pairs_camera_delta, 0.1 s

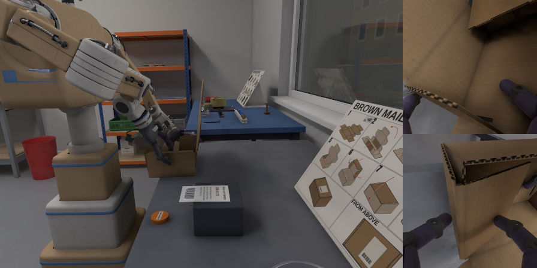R -110 73 848, 45 72 53, -2 -58 81, 55, tips 0 -32 146, 0 39 146. L -57 63 1034, 54 51 -67, -79 59 -19, 92, tips 0 47 144, 0 -62 146. Base. Camera 364, -3 -96 -26

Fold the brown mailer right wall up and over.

R: position x=+1 y=+11 z=+2 rotation rx=-4.6 ry=+0.0 rz=+0.4 grip=-18 thumb thumb_x=+0 thumb_y=+0 thumb_z=+0 index index_x=+0 index_y=-7 index_z=+0 | L: position x=-1 y=+4 z=+3 rotation rx=+0.9 ry=+0.2 rz=-0.2 grip=+2 thumb thumb_x=+0 thumb_y=+4 thumb_z=+0 index index_x=+0 index_y=+2 index_z=+1
